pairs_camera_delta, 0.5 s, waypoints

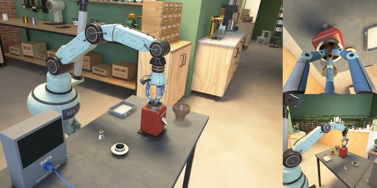R 67 31 1034, -6 91 40, -17 -41 90, 12, tips 0 -14 145, 13 7 145, -12 7 146. Base. Camera 626, 5 -91 -40

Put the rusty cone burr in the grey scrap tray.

position x=-6 y=-43 z=-7 rotation rx=+0.0 ry=-0.4 rz=-0.3 grip=-4 thumb thumb_x=+0 thumb_y=+21 thumb_z=-12 index index_x=-26 index_y=-14 index_z=-19 middle middle_x=+26 middle_y=-15 middle_z=-19 | base forward=+0 left=+0 turn_left=+0.0
